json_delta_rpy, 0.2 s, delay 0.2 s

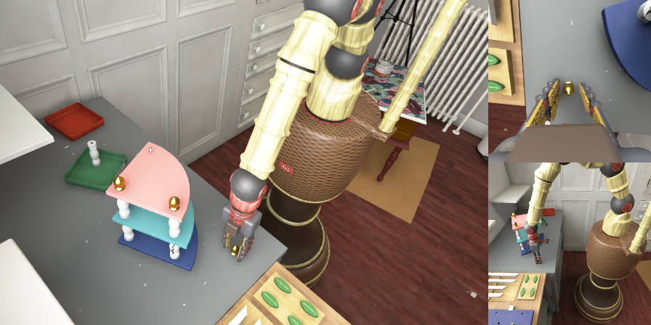R 558 91 783, -1 0 -100, 18 -98 0, 43. Base. Camera 994 368 1628, -59 -41 -70, -67 73 14

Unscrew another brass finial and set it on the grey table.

{"arm": {"position": {"x": 0.2, "y": -0.1, "z": 15.4}}}
